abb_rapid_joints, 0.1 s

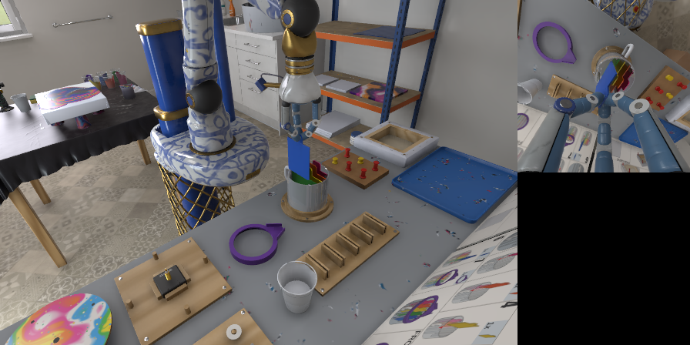R joints -4 6 1 108 0 67 -82, 439 33 234, 0 0 -100, 6 100 0, 0, tips 0 -8 146, 5 4 145, -5 4 145. Torso joints 508. Camera 887 -426 570, -66 49 -56, 63 77 -7
MoveAbsJ [-4.2,5.5,0.8,107.8,-0.1,66.7,-81.8], vmax, fine, tool0;
g_MoveTo 0.0;
Set_thumb [0.0,-7.8,145.8];
Set_index [4.8,4.2,145.3];
Set_middle [-5.2,4.4,145.3];
Set_torso [508.3];

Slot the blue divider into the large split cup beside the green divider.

MoveAbsJ [-4.2,6.2,0.8,109.4,-0.1,64.4,-81.3], vmax, fine, tool0;
g_MoveTo 35.5;
Set_thumb [0.0,19.7,126.4];
Set_index [-25.2,-14.8,116.3];
Set_middle [25.4,-14.6,115.3];
